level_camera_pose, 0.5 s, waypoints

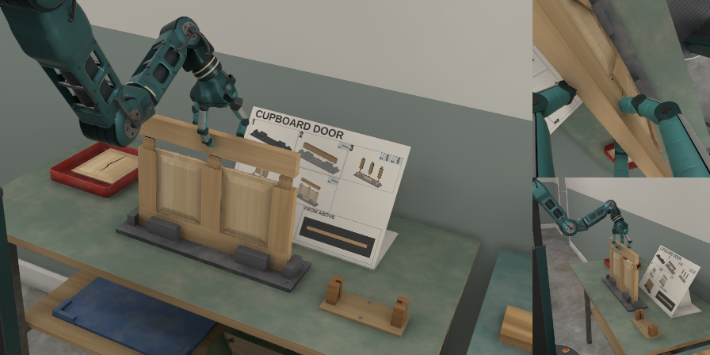R -74 616 1345, 1 100 1, -100 1 -8, 63, tips 0 -57 154, 5 3 149, -49 28 152. Base. Camera 905, 3 46 89, 100 -7 0
R481654586501600501400501492063t500500500i500500500m500500500 B500500500

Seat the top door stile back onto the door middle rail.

R482655586500600500400500491059t500502500i486491489m508495499
